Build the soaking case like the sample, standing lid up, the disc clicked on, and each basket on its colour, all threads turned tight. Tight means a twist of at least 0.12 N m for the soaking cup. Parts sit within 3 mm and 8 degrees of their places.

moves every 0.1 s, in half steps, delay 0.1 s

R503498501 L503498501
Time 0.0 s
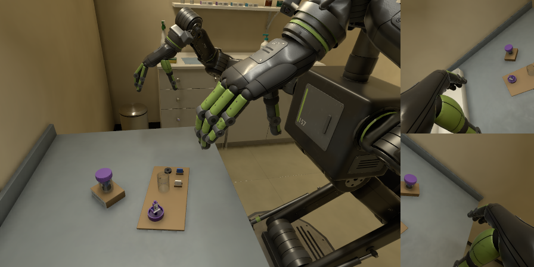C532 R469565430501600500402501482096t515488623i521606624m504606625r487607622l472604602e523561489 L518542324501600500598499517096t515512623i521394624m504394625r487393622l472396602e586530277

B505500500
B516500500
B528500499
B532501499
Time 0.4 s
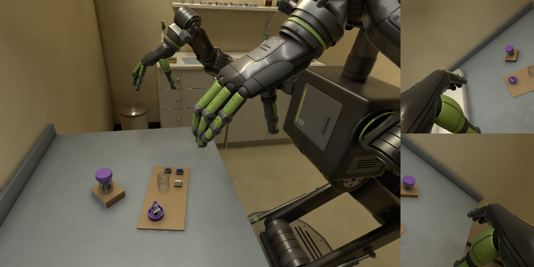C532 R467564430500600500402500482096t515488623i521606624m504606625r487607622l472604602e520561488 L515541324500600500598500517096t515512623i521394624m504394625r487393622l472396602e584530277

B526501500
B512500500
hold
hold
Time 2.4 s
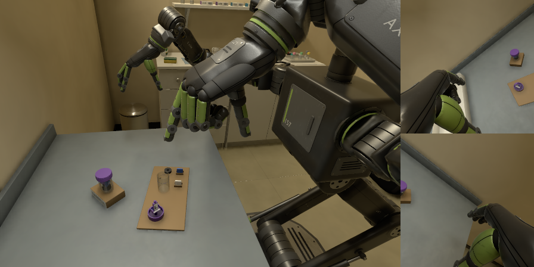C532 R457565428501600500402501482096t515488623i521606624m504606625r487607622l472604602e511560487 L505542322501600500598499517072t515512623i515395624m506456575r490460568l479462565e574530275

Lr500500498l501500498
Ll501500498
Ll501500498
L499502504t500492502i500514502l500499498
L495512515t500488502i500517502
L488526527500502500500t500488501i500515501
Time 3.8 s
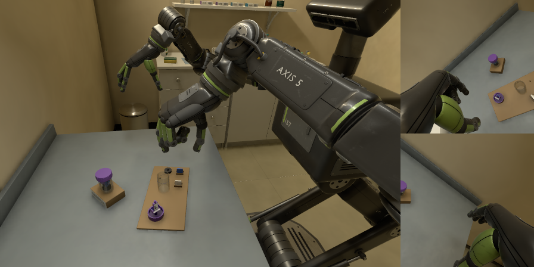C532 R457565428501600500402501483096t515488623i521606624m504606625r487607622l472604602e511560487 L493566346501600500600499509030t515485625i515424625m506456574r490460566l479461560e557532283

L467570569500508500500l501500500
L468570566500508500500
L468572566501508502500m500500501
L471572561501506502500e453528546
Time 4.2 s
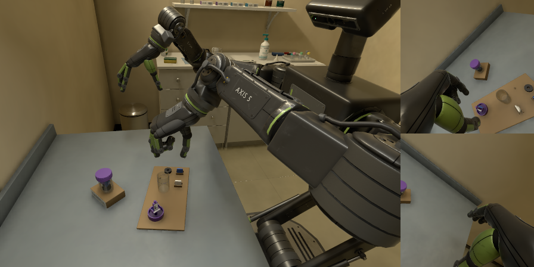C532 R457565428501600500402501483096t515488623i521606624m504606625r487607622l472604602e511560487 L486582361501600500600499502030t515484625i515423626m506456574r490460566l479461559e544537292

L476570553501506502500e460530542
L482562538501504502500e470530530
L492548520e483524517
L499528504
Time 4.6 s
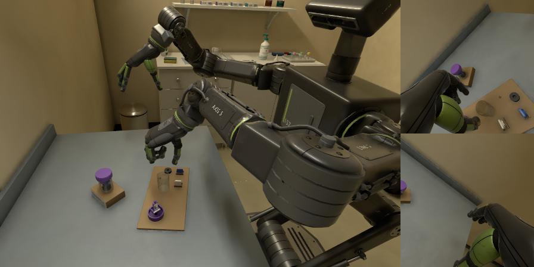C532 R457565428501600500402501482096t515488623i521606624m504606625r487607622l472604602e511560487 L480597373501600500600499498030t515484625i515423626m506456575r490460566l479461559e535544301

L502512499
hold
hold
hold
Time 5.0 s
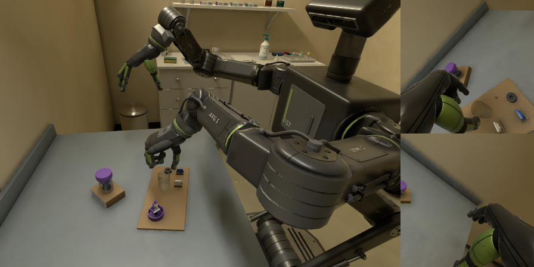C532 R457565428501600500402501483096t515488623i521606624m504606625r487607622l472604602e511561487 L480602374500600500600500498030t515484625i515423626m506456575r490460566l479461559e534546302

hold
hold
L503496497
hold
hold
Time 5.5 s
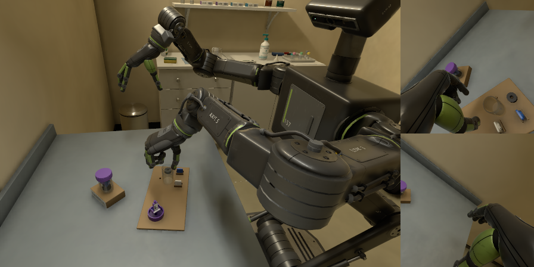C532 R457565428501600500402501483096t515488623i521606624m504606625r487607622l472604602e511561487 L480601374500600500600500498030t515484625i515423626m506456575r490460566l479461559e535546302

hold
L505498509
L509498520
L515500531
L516502534
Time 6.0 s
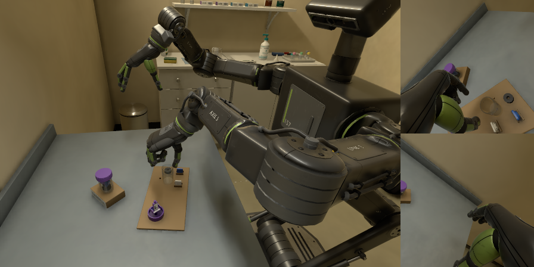C532 R457565428501600500402501483096t515488623i521606624m504606625r487607622l472604602e511561487 L481601376500600500600500498030t515484625i515423626m506456575r490460566l479461559e534545303

L512506528
L508506516
L504504505
hold
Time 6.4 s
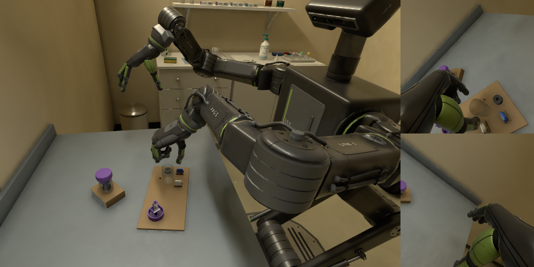C532 R457565428501600500402501483096t515488623i521606624m504606625r487607622l472604602e511561487 L483603382500600500600500498030t515484625i515423626m506456575r490460566l479461559e531546307

L502498499
hold
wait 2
L501510497
L501524497
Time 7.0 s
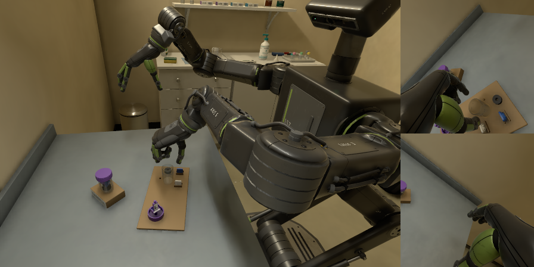C532 R457565428501600500402501482096t515488623i521606624m504606625r487607622l472604602e511561487 L483603382500600500600500498030t515484625i515423626m506456575r490460566l479461559e531546307

L501532497
L504534499
L504530499e497510503
L502522499e498506501
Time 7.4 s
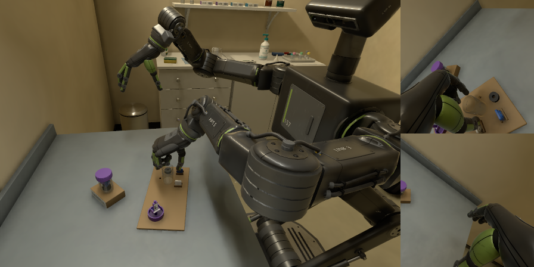C532 R457565428501600500402501483096t515488623i521606624m504606625r487607622l472604602e511561487 L483610382500600500600500498030t515484625i515423626m506456575r490460566l479461559e530550307

L502508499
hold
hold
Lt500493500i500507500
Lt500487500i500513500
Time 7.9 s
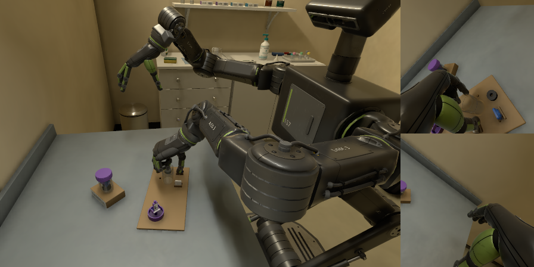C532 R457565428501600500402501483096t515488623i521606624m504606625r487607622l472604602e511560487 L483612382500600500600500498030t515484625i515423626m506456575r490460566l479461559e530551308

Lt500497499i500504499
Lt500493498i501507498m500500498r500500499l500500499
Lt500489497i501511497m500500497r500500497l500500497
Lt501485497i502513497m500500497
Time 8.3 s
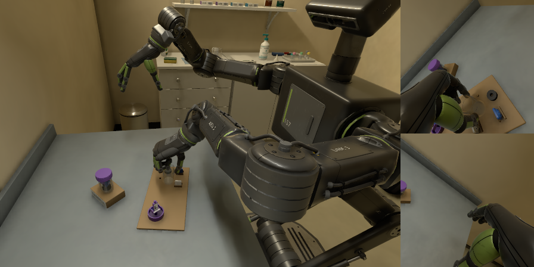C532 R457565428501600500402501483096t515488623i521606624m504606625r487607622l472604602e511560487 L483612382500600500600500498019t515477624i515430625m507456574r490460566l479461559e530551308

Lt501487497m500500497r500500497l501500497
Lm500500497r500500497
Lm500500497l501499498
Li501512497m500500497r500499497l500499498
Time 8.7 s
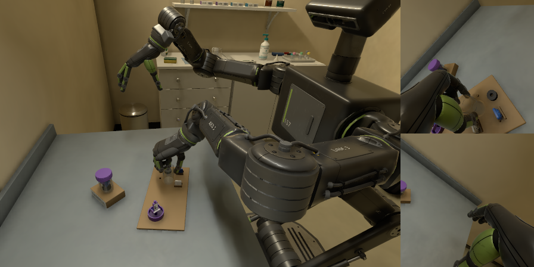C532 R457565428501600500402501483096t515488623i521606624m504606625r487607622l472604602e511560487 L483612382500600500600500498017t515475624i516431625m507456571r490460562l479460556e530551308

hold
L502496499m500500497r500499497l500500498
L502480499500502500500
L504462494500506500500t502488497m500500497r500499498l500499498
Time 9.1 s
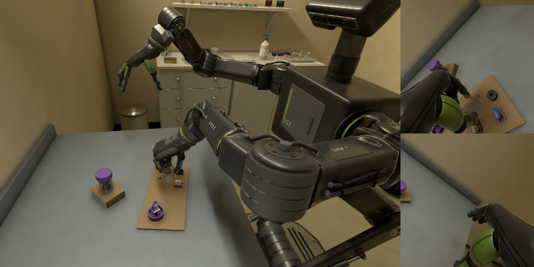C532 R457565428501600500402501483096t515488623i521606624m504606625r487607622l472604602e511560487 L483612382500600500600500498017t515475624i516431625m507456566r490459558l478459553e530551308

L522454473500516500500
L541454449500530500500
L557468427500546500500m500499499r500499499
L566488417500556500500e592506389
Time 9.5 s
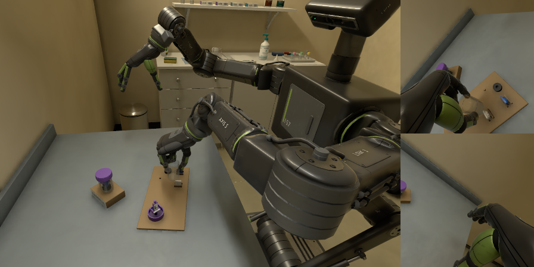C532 R457565428501600500402501482096t515488623i521606624m504606625r487607622l472604602e511560487 L488603374500600500598500481017t516475624i516431625m507456564r490459557l478458551e536547299

L569498414500562500500e605516395
L567504415500562500500e611522407
L559522426502554499500
L548538443502542499500
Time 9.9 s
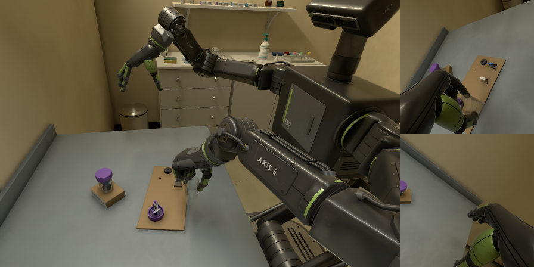C532 R457565428501600500402501483096t515488623i521606624m504606625r487607622l472604602e511561487 L503603356499600500580501440018t516475624i516431625m507455563r490458556l478458551e558550277

L528542465499528498500
L512538485499516498500
L503528497
L502520499
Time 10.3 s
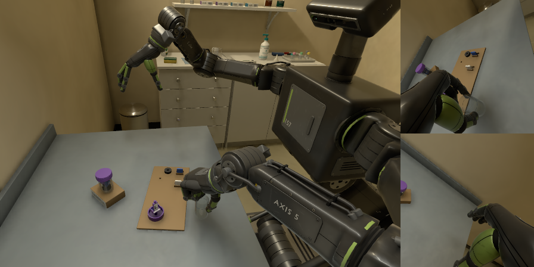C532 R457565428501600500402501483096t515488623i521606624m504606625r487607622l472604602e511561487 L508612350500600501568500427018t516475624i516431625m507455563r490458556l478458551e568556270

hold
hold
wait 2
L501498502
L501498504
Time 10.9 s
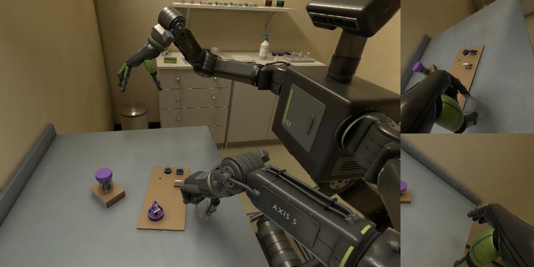C532 R457565428501600500402501482096t515488623i521606624m504606625r487607622l472604602e511561487 L508614350500600500568500427018t516475624i516431625m507455563r490458556l478458551e568557270

hold
hold
hold
L500500500
L500502500
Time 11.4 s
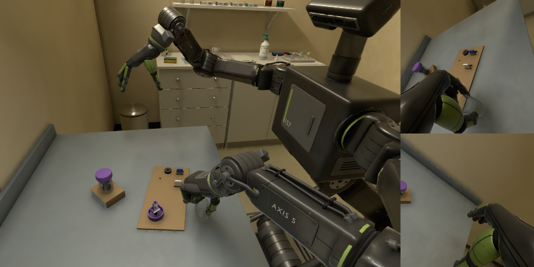C532 R457565428501600500402501483096t515488623i521606624m504606625r487607622l472604602e511561487 L508614350500600500568500427018t516475624i516431625m507455563r490458556l478458551e568557270

L503504501
L503504501
L502498499
hold
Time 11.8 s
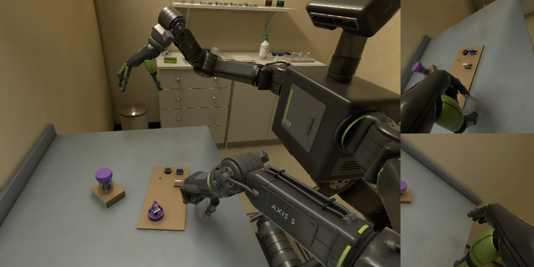C532 R457565428501600500402501483096t515488623i521606624m504606625r487607622l472604602e511561487 L508615350500600500568500427018t516475624i515431625m507455563r490458556l478458551e568557270

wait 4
Lt500489498i501511498r500499500
Lt500495499i500505499
Lt500501500i500499500r500501500
Lt500503500i500498500r500501500
Lt500504500i500496500
Lt500506500i500494500m500501504r500501502l500501502
